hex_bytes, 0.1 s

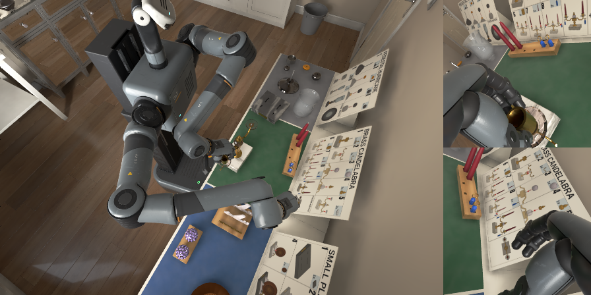R 203 775 158, 0 100 0, 89 0 45, 60, tips 16 8 124, 27 85 124, 6 85 125, -13 40 66. L 10 807 357, 2 100 1, -88 3 -47, 26, tips 16 -26 123, 26 -69 124, 6 -68 124, -13 -40 67. Base. Camera 996, 0 89 45, 100 0 0

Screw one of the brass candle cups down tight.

8008008008008008005EF8008008008008008008008008008008008007F980A7F58007E497DC228008278017FE81A800800824800800800800800800800
